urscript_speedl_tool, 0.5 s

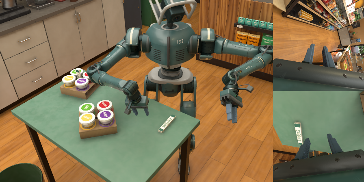R -29 934 1103, 21 95 24, -95 15 26, 50. L 366 809 887, -16 42 -90, -70 -69 -20, 24. Base. Camera 1048, -4 58 81, 100 6 0

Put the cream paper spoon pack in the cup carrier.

speedl(in_tool([0.018, -0.148, 0.074, 0.01, -0.31, 0.58]), a=5) # right
rq_move(138) # right
speedl(in_tool([0.000, 0.000, 0.000, 0.00, 0.00, 0.00]), a=5) # left
rq_move(199) # left
set_base([0.000, 0.000, 0.000])
